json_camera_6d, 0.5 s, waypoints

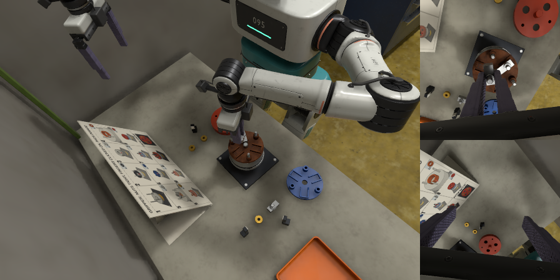R -292 -250 786, 17 49 86, 23 -86 45, 128. L 86 -11 780, 17 49 86, 35 -84 41, 17. Base. Camera 866, -16 -49 -86
{"right": {"position": [-0.292, -0.250, 0.786], "rotation": [-0.959, -0.124, 0.256, 0.232, -0.864, 0.447], "gripper": 0.128}, "left": {"position": [0.086, -0.011, 0.780], "rotation": [-0.920, -0.233, 0.314, 0.353, -0.842, 0.408], "gripper": 0.017}, "base": [0.000, 0.000, 0.000]}

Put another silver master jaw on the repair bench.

{"right": {"position": [-0.293, -0.250, 0.786], "rotation": [-0.958, -0.124, 0.257, 0.232, -0.864, 0.447], "gripper": 0.128}, "left": {"position": [-0.014, 0.008, 0.848], "rotation": [-0.921, -0.236, 0.309, 0.354, -0.840, 0.412], "gripper": 0.000}, "base": [0.000, 0.000, 0.000]}
